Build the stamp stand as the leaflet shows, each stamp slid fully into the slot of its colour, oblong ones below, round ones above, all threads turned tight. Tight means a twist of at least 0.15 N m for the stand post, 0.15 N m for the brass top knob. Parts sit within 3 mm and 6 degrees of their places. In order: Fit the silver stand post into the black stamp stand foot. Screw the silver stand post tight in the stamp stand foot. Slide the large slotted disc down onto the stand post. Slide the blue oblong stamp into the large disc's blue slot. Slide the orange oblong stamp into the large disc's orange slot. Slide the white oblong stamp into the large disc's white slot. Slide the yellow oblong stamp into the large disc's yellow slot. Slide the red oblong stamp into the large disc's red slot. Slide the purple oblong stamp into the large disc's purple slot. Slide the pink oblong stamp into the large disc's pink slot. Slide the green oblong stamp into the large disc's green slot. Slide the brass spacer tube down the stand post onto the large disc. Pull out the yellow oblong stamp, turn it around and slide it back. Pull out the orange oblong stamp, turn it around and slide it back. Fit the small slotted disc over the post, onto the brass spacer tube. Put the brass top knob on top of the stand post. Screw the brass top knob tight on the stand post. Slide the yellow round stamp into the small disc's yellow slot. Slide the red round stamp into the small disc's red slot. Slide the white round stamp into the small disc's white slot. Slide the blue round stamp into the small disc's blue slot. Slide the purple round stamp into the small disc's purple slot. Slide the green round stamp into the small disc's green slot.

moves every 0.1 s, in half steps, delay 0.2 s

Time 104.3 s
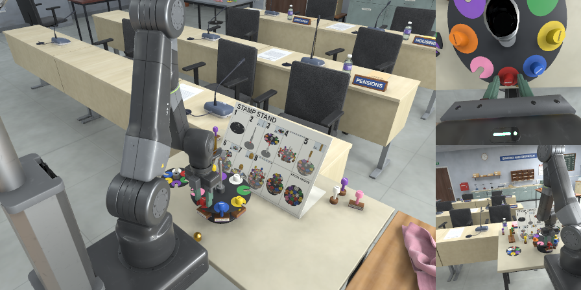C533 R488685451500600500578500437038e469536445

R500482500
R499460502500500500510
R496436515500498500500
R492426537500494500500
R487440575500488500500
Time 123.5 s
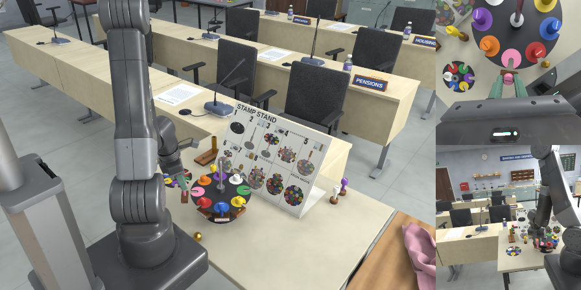C533 R472680465524597506526500403024e452534444

R534510499
R535510500
R533508501
R521510500
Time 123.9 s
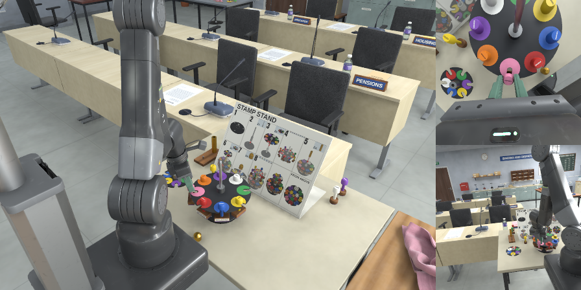C533 R478682465523597506526500403024e461536447

R508512500500502500514
R502508499
hold
hold
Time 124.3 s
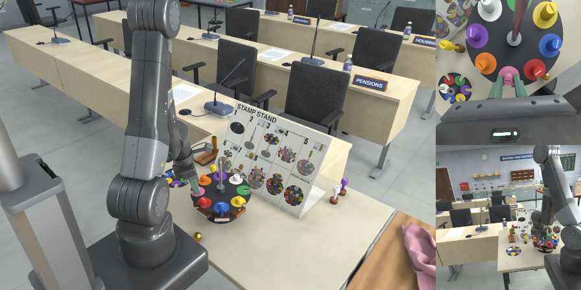C533 R481684465523597506525500403024e466538450

hold
hold
R500500500
hold
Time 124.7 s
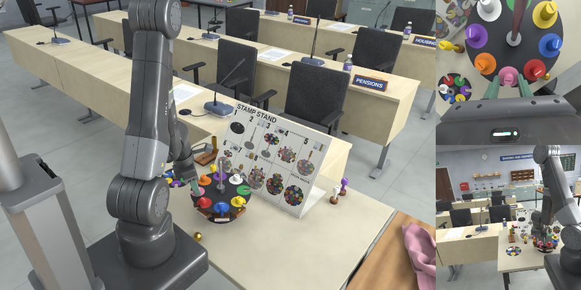C533 R481684465523597506525500403038e467538449

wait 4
R499498498
hold
hold
hold
R502484501
